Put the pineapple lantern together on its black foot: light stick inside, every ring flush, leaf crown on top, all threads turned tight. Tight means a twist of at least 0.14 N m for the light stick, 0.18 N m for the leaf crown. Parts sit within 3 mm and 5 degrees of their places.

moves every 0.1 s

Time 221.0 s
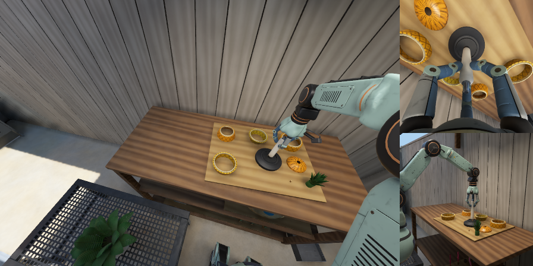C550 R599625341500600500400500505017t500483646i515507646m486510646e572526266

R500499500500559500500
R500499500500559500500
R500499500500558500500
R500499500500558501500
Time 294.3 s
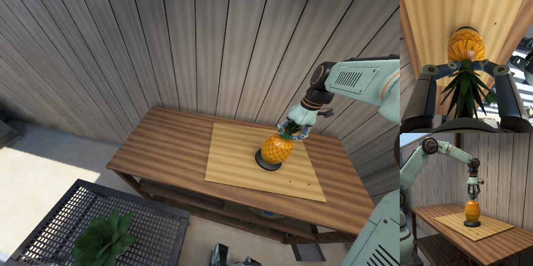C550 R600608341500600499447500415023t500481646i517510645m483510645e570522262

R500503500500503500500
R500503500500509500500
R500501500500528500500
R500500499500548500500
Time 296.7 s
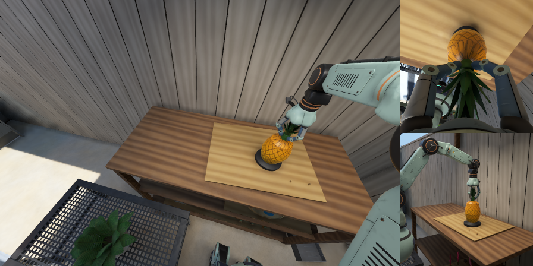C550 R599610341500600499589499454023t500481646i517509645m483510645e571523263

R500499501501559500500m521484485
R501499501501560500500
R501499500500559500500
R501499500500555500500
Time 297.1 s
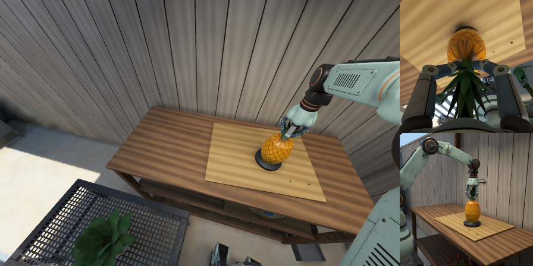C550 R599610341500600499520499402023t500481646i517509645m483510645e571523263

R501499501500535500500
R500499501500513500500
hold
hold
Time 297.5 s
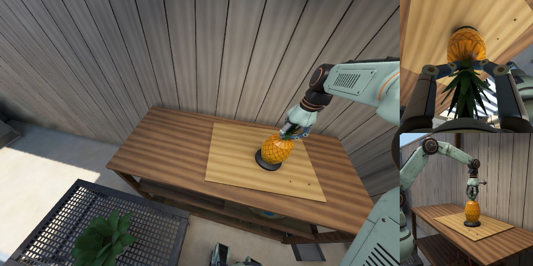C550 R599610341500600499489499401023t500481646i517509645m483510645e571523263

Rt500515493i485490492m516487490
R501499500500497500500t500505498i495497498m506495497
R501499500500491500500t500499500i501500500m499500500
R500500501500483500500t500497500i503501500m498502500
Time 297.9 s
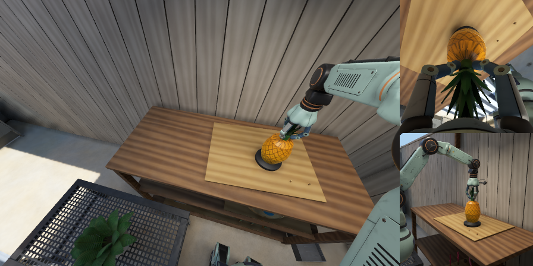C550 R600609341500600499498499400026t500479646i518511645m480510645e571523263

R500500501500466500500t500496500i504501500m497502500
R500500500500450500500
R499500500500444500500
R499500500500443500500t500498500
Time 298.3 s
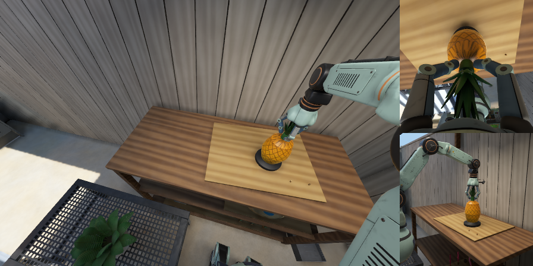C550 R599609341500600499565499424033t500476646i521512645m478512645e571523263

R499500500500442500500t500498500i501501501m499501501
R500500500500442500500t500498500i502502501
R500500500500441500500t500498500m498502501
R500500499500442500500
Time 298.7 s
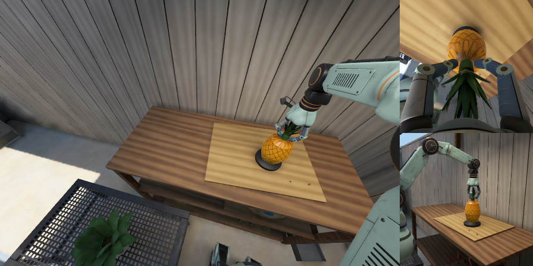C550 R599609341500600499600500502037t500473646i523513646m477513646e571523263

R499500499500442500500
R500500500500442500500
R500500500500441500500
R500500499500442500500
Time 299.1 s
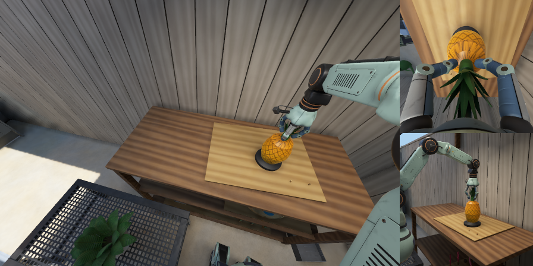C550 R599609341501600499563500578038t500473646i523513646m476514646e570523262

R500500499500442500500
R500500500500442500500
R501500500500442500500
R501500500500441500500
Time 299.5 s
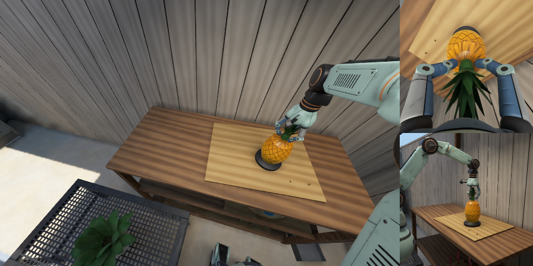C550 R599610341500600500480500598038t500473646i523513646m476514646e570522262

R500500500500442500500
R500500500500443499500
R500500500500442499500
R500500500500441500500
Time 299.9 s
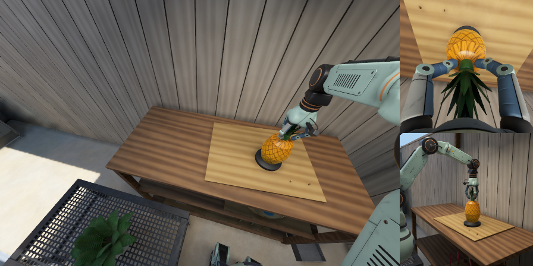C550 R599610341501600500412501548038t500473646i523513646m476514646e570522262

R500500500500442500500
R500500500500442500500
R500500501500442499500
R500500501500442499500
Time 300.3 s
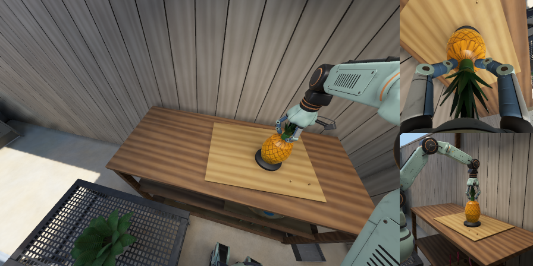C550 R599610341501600500407500464038t500473646i523513646m476514646e570522262

R500500500500442500500
R500500500500445500500
R500500500500466500500
hold
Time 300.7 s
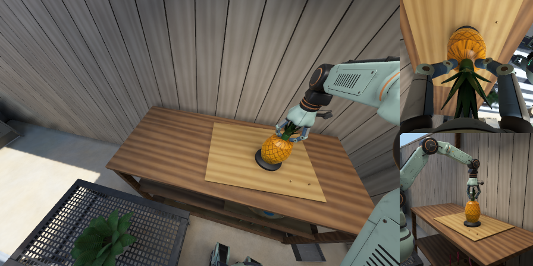C550 R599610341500600500446500416038t500473646i523513646m476514646e570523262

hold
R500500500500500500500
hold
Rt500505500i496497500m505497500
R500500500500501500500t500511500i490494500m510494500
Rt500511500
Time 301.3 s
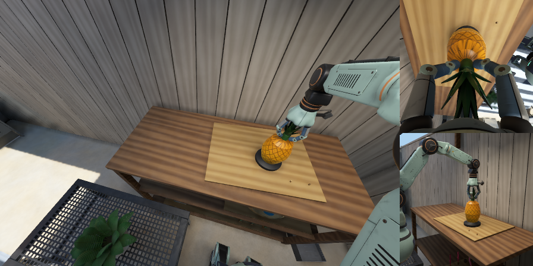C550 R599610341500600500446500416026t500479647i519511647m482511647e570523262

R500500500500502500500t500504498i493496497m506496497
R500500500500504500500t500509495i486492492m513493492
R500501500500509500500t500514492i480489487m519489488
R500500500500517500500
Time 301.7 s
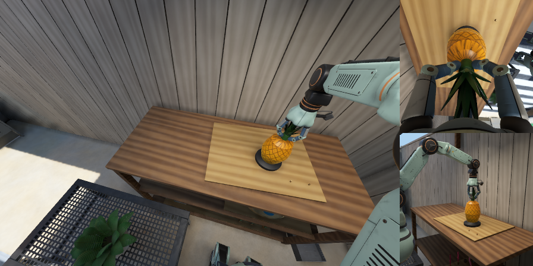C550 R599610341500600500437500422024t500480646i518509646m483510646e570523262

R500499500500533500500t500514493
R500499500500549500500t500515493i480489488m519489489
R500499500500556500500t500516492i478488487m520488488
R500499500500558500500t500518491i476487485m522487486
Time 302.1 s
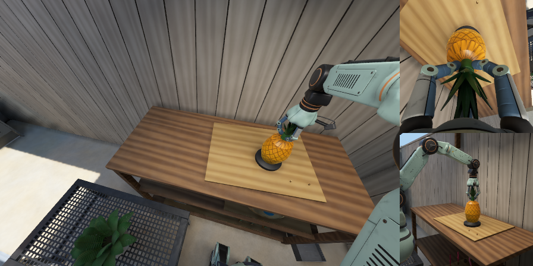C550 R599610341500600500401500483023t500480646i518509646m483510646e570522262

R500499500500558500500t500518490i476487484m523487485
R500499500500558500500
R500499500500558500500
R500499500500558500500
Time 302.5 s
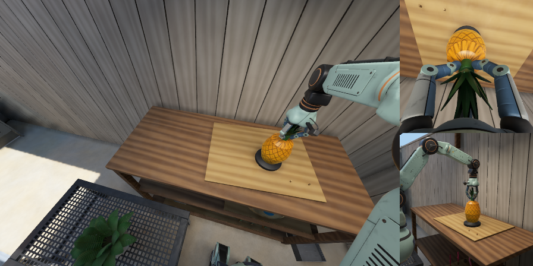C550 R599610341501600499424501565023t500480645i518509646m483510646e570523262

R500499500500559500500
R500499500500558500500
R500499500500558500500
R500499500500558500500
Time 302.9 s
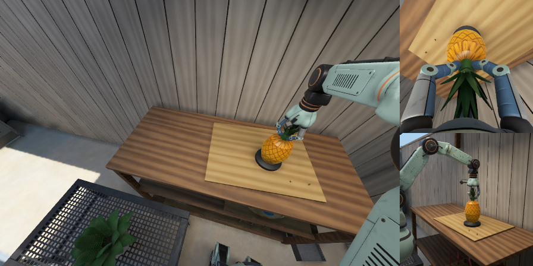C550 R599610341501600499501501600023t500480645i518509646m483510645e570523263

R500499500501557500500
R499499500501558500500
R499499500500559500500
R500499500500558500500
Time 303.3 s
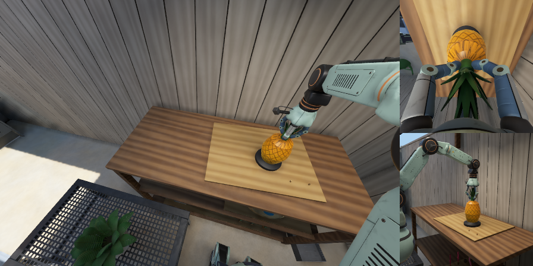C550 R599610341501600499577500564023t500480645i517509646m483509645e570523263

R500499500500559500500
R500499500500559500500
R500499500500558500500
R500499500501557500500
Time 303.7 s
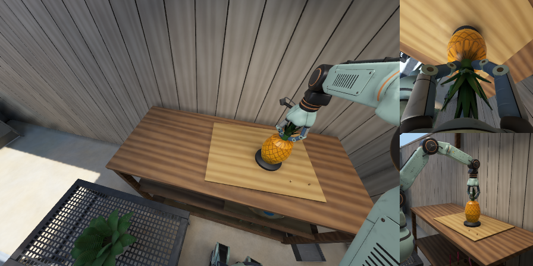C550 R599610341500600499598499482023t500480645i517509646m483510645e571523263

R500499500501558500500
R500499500500558500500
R500499500500559500500
R500499500500558500500
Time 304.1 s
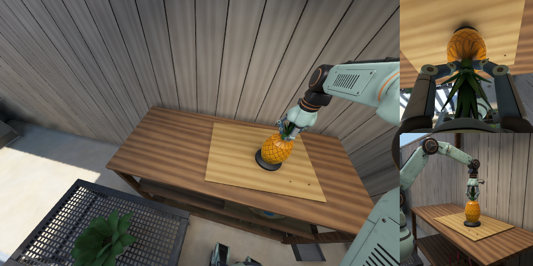C550 R599610341500600499550499413023t500480645i517509646m483510645e571523263

R500499500500558500500
R500499500500554500500
R500499500500534500500
hold
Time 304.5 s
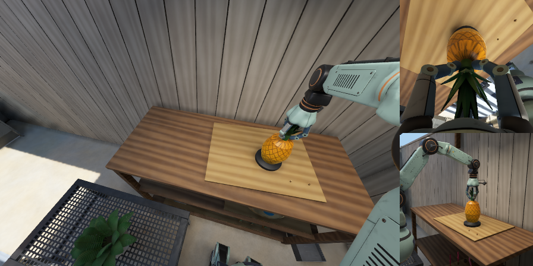C550 R599610341500600499489499401023t500480645i517509646m483510645e571523263

R500499500500502500500
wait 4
R500498500
hold
hold
R500498500501499500500t500509496i487493493m512493494
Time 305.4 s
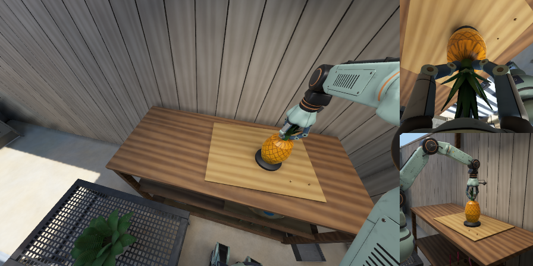C550 R599610341500600499489499401023t500480645i517510646m483510646e571523263

R500498500501497500500t500499500i499500500m501500500
R500498500500492500500t500498500i502501500m498501500
R500499500500484500500t500496500i503502500m497502500
R500500500500467500500i503501500
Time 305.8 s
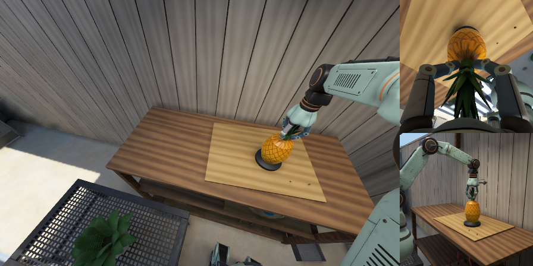C550 R599610341500600500509500400030t500477645i520512646m480511646e571523262

R500500500500451500500m498501500
R500500500500444500500t500499500i503501500m497502500
R500500500500442500500t500498500
R500500500500441500500t500498501i502501500
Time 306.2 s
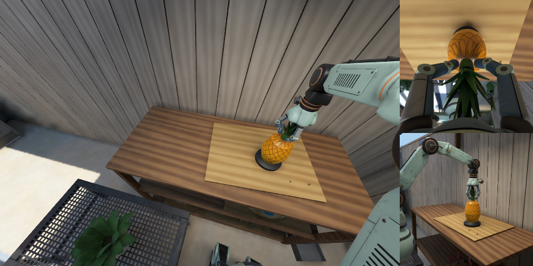C550 R599610341500600499580500440035t500475646i523513646m478513646e571523263

R500500500500441500500t500498501i501501500m498501500
R500500500500442500500m499501501
R500500500500443500500t500499500
R500500500500441500500t500499500
